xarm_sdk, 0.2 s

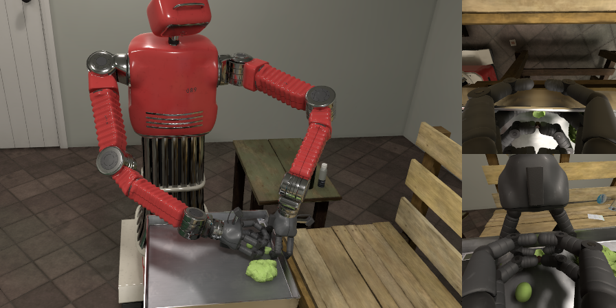R 615 238 44, 12 95 -29, 99 -13 -1, 0, tips 18 -10 129, 18 6 128, -18 10 130, -18 -10 129. L 616 267 1, 0 -14 -99, 100 -3 1, 14, tips 18 15 131, 18 -15 131, -18 -15 131, -18 15 131. Camera 1619 -112 869, -87 19 -45, 19 98 5
right.set_servo_cartesian([615.1, 238.2, 44.1, -179.0, -73.3, 81.7])
right.set_gripper_position(0)
right.move_thumb(18.4, -9.7, 129.0)
right.move_index(18.4, 6.3, 128.0)
right.move_middle(-18.4, 9.8, 129.5)
right.move_ring(-18.4, -9.6, 129.4)
left.set_servo_cartesian([616.1, 267.4, 0.8, 179.7, 7.9, 88.0])
left.set_gripper_position(94)
left.move_thumb(18.4, 14.9, 130.7)
left.move_index(18.4, -15.0, 130.7)
left.move_middle(-18.4, -15.0, 130.7)
left.move_ring(-18.4, 15.2, 130.7)

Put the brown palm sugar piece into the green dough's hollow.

right.set_servo_cartesian([616.3, 246.5, 40.3, -179.2, -73.2, 81.8])
right.move_thumb(18.4, -10.3, 129.0)
right.move_index(18.4, 6.2, 128.1)
right.move_middle(-18.4, 5.9, 127.7)
right.move_ring(-18.4, -5.9, 127.7)
left.set_servo_cartesian([616.0, 267.3, 0.7, 179.7, 7.9, 88.0])
left.set_gripper_position(92)
left.move_thumb(18.4, 14.9, 130.8)
left.move_index(18.4, -15.3, 130.9)
left.move_middle(-18.4, -15.3, 130.9)
left.move_ring(-18.4, 15.5, 130.9)
